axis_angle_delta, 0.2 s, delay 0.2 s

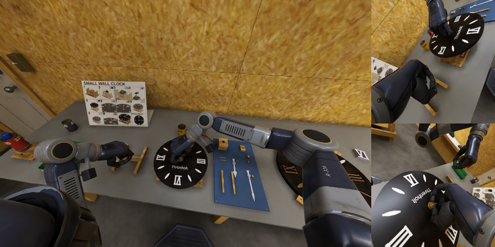R 404 81 107, -2 2 -100, -42 91 2, 1, tips 9 35 106, 26 58 108, 6 45 69, -10 40 63, -22 40 56. L 331 303 144, 0 0 -100, -82 57 0, 0, tips 16 -41 105, 19 -50 108, 7 -45 63, -10 -43 56, -22 -42 51. Base. Camera 114 13 635, 70 10 -70, 15 -99 0

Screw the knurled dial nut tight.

right position: 0.0 0.0 -0.1; rotation: -0.12 0.10 -0.99 0.1; gripper: 0.0; thumb: 1.0 0.5 -0.3; index: -0.7 -0.5 -0.4; middle: 0.0 0.0 -0.1; ring: 0.0 0.0 0.0; little: 0.0 0.0 0.0
left position: 0.0 0.0 0.0; rotation: 0.98 0.18 -0.01 0.1; gripper: 0.1; thumb: 0.4 -1.7 -1.1; index: 0.4 1.6 -1.2; middle: 0.0 0.0 0.0; ring: 0.0 0.0 -0.1; little: 0.0 0.0 0.0
base: 0.0 0.0 0.0
